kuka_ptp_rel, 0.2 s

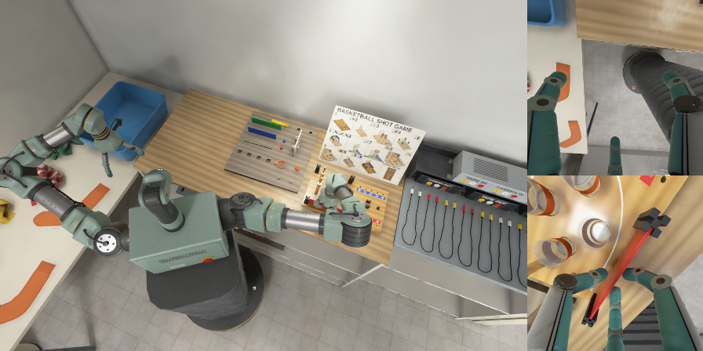R joints 62 127 -97 119 -107 62 11, 102 -597 67, 4 -2 -100, -81 59 -4, 26, tips 0 -21 146, 18 11 147, -18 11 147. L joints 121 46 -93 114 -105 122 -62, 399 212 329, 0 0 -100, 0 -100 0, 142, tips 0 82 147, 71 -41 147, -71 -41 147. Torso joints 429. Base. Camera -330 -201 1277, 47 -11 -87, -24 -97 0

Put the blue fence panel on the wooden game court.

R: PTP_REL {A1 -2.29, A2 2.84, A3 6.21, A4 0.92, A5 3.30, A6 3.96, A7 -3.46}
R: GRIP(26.1)
